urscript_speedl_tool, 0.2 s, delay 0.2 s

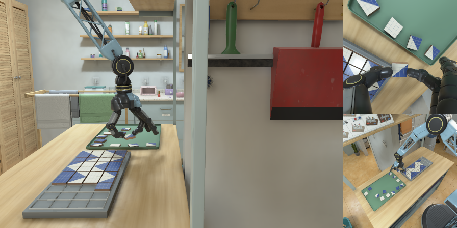R -170 291 1116, 6 100 4, 84 -8 53, 32, tips 0 -29 158, 30 106 171, 0 26 160, -30 106 170. Camera 364, 0 18 98, 100 0 0

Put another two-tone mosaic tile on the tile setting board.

speedl(in_tool([-0.188, -0.140, -0.017, -0.07, -0.01, 0.37]), a=5)
rq_move(227)
set_thumb([0.000, 0.000, 0.000])
set_index([0.000, 0.000, 0.000])
set_middle([0.000, 0.000, 0.000])
set_ring([0.000, 0.000, 0.000])
